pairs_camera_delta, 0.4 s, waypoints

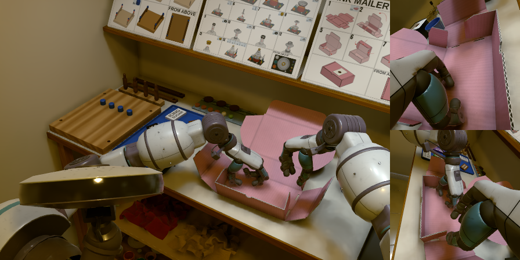R 300 136 1325, -3 84 54, -50 -48 72, 31, tips 21 32 153, 30 83 154, 5 84 154. L 179 189 1520, 0 82 57, -100 -1 2, 17, tips 24 -32 133, 25 -84 135, 9 -54 92. Base. Camera 1852, 0 -82 -57

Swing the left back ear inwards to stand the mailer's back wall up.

R: position x=-65 y=-4 z=-2 rotation rx=-8.8 ry=+16.4 rz=+3.2 grip=+1 thumb thumb_x=+0 thumb_y=+0 thumb_z=+0 index index_x=+0 index_y=+0 index_z=+0 middle middle_x=+0 middle_y=+0 middle_z=+0 | L: position x=+0 y=+1 z=+0 grip=+1 thumb thumb_x=+0 thumb_y=+1 thumb_z=+0 index index_x=+0 index_y=+0 index_z=+0 middle middle_x=+0 middle_y=+0 middle_z=+0 | base forward=+0 left=+0 turn_left=+0.0
